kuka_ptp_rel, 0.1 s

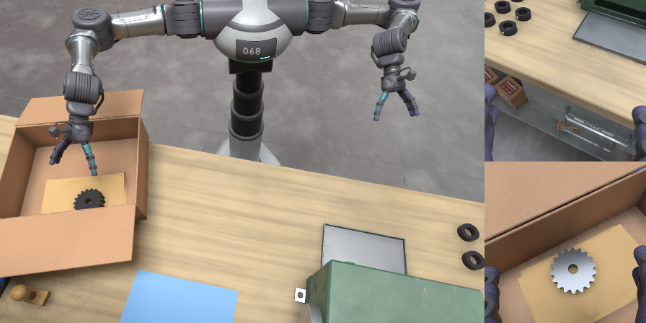R joints 119 77 66 90 67 56 -49, 429 -442 153, 68 -27 -68, -37 -93 0, 83, tips 0 -50 96, 8 49 97, -8 50 97. L joints 111 94 83 132 58 62 -40, 354 319 171, 81 7 -58, 8 -100 0, 83, tips 0 51 96, 8 -49 96, -8 -49 97. Torso joints 342. Camera 794 -112 743, -51 6 -86, 9 100 2

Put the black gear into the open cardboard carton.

R: PTP_REL {A1 0.89, A2 0.23, A3 0.39, A4 0.34, A5 0.34, A6 1.19, A7 -0.48}
